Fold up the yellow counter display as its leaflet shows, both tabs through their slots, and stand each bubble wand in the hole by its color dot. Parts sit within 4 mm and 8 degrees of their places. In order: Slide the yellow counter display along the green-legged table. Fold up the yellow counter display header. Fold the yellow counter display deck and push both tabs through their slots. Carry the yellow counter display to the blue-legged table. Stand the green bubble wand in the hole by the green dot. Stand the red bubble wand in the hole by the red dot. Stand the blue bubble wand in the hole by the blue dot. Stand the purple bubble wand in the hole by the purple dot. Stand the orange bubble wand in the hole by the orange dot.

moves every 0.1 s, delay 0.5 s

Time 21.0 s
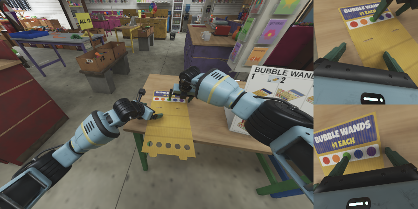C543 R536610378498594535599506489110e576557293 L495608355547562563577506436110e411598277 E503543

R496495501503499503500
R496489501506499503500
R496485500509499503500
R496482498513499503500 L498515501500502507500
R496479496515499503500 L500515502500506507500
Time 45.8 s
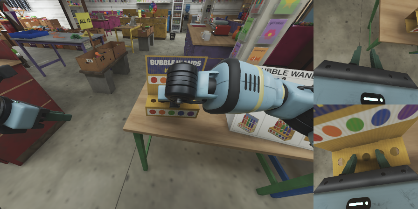C543 R517573339505577564600500492055e589541290 L424567308519579559595500469027e354544232 E503543

hold
hold
hold
R500498500 L500498500
R500493500e498500500 L500494500e500496500
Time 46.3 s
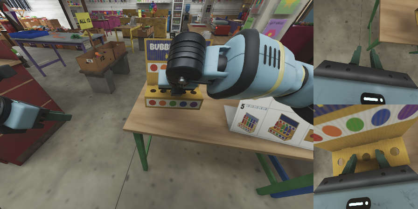C543 R517562339505577564600501492055e588534290 L424567308519579559595500469027e354544232 E503543

R500487500501500500500e498497500 L500488500e500491500
R500482500e497491499 L500482500e501487501
R500478499e497487499 L500477500e501487502
R500473500e496483498 L500473500501500500500e502488505
R500475500e497483498 L500476500e502488504
R500478500e498483498 L500479500e501486502
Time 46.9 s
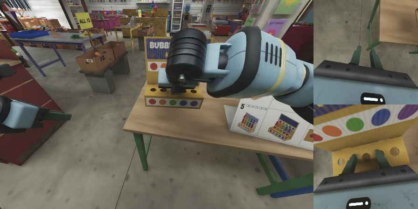C543 R517561340505577564600500492055e588535290 L424567308519579559595500469027e354545233 E503543

R500481500501500500500e498484498 L500481500e501487502
R500483500e499485498 L500484500e501488501
R500485500e499486498 L500486500e501489500
R500484500e498485497 L500484500e501488500
R500479500e498480496 L500479500e502484501
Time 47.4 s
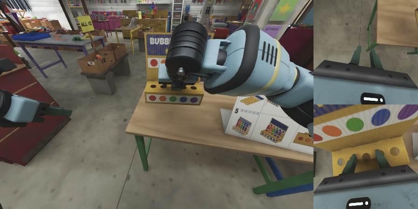C543 R517559342505576564600500492055e587538292 L425565311519578560595500469027e354548237 E503543

R500477499e498478495 L500477500e502482500
R500477499e498477495 L500477499e502482500
R500479500e498478494 L500479499e502483499
R500478500e498478493 L500478500e502483499
R499478500e498477492 L500478500e502482498
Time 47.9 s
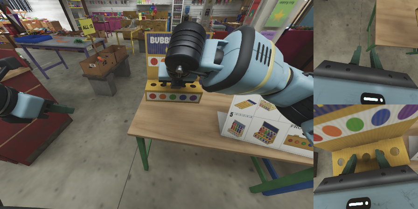C543 R517559345505576565600500492055e586540294 L425565314519578560595500469027e355551241 E503543

R499479500e497477491 L500479500e503483498
R500483500e498479490 L500483500e503485497
R500489500e498483489 L500489500e503486495
R500498501499500500500e498492492 L500496501499500500500e503493497
R500503501499500500500e498501497 L500501501e503500501
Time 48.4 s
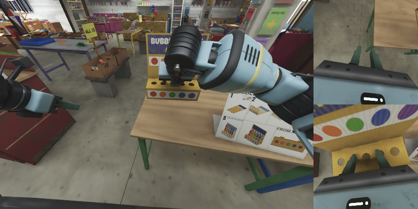C543 R518561352505576565600500492055e586542297 L425567320519578560595500469027e357556248 E503543

L500503500499500500500
hold
L500496500
hold
R500499500
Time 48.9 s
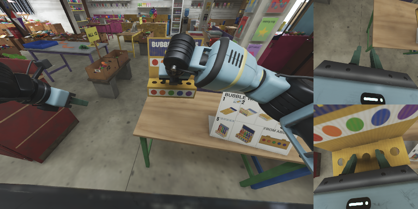C543 R518566362505576565600500492055e585545302 L426572331519578559595500469027e359562256 E503543

B500499500
B501496501
B502494501
B502492501
B502489502
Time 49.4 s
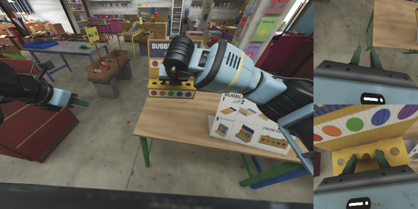C543 R518568362505576564600500492055e585546302 L426573331519579559595500469027e359562257 E503543

B503486503
B503484503
B504482503
B504481503
B505479504
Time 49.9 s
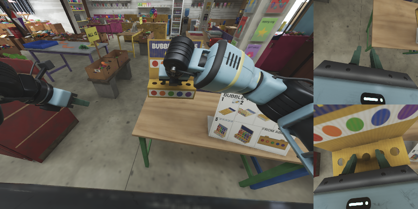C543 R518568362505576564600500492055e584546301 L426573331519579559595500469027e359562256 E503543

B505476504
B506474505
B506473505
B507471505
B507469506
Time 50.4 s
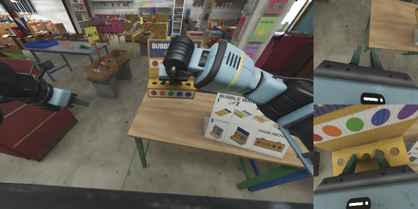C543 R518568362505576564600500492055e585546301 L426573331519579559595500469027e359562257 E503543

B507468506
B507467506
B508465506
B508464507
B508463507
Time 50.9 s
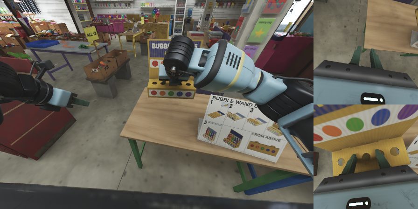C543 R518567362505576564600500492055e583546301 L426573331519579559595500469027e358562257 E503543

B508462507
B509462506
B509461507
B509461507
B509461507
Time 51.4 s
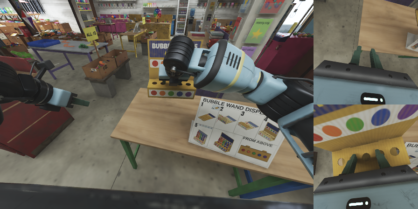C543 R518567362505576564600500492055e583546301 L426573331519579559595500469027e357562257 E503543

B509461507
B508460507
B508461507
B509461507
B509462507
